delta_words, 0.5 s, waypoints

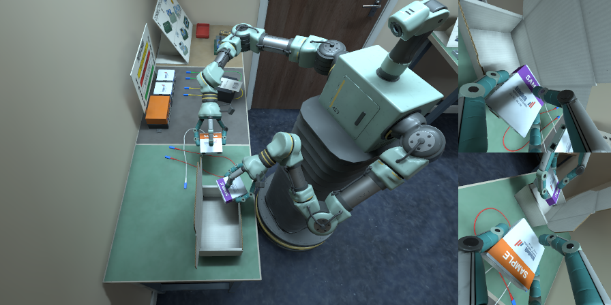R -37 764 553, 5 61 -79, -84 -40 -37, 70, tips 0 -57 148, 14 8 147, -47 29 148. L 34 766 371, -73 62 -31, -57 -79 -24, 62, tips 0 5 145, 49 -27 148, -49 -27 148. Base. Camera 1774, 4 83 55, 100 -4 0

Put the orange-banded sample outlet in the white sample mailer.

R left 1 away 1 tipaway 0 close 15t500505500i500500500m505494500 L left 1 away 1 close 15t500500500i493502500m507501500 B528641401
